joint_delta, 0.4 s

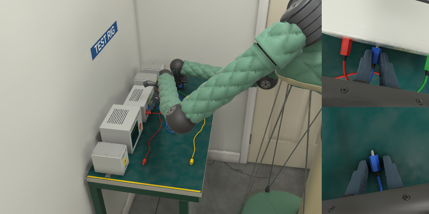R joints 14 3 -8 82 -20 -91 81, 768 -285 797, 11 -40 -91, -96 -26 0, 28. L joints 44 23 -74 85 25 -76 78, 795 31 840, 39 10 -92, 24 -97 0, 14. Torso joints 945. Base. Camera 23 1317 1878, 40 -72 -57, -89 -46 -5

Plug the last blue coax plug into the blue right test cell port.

R502500500496500501500472 L504496503484500509492486 B500500500
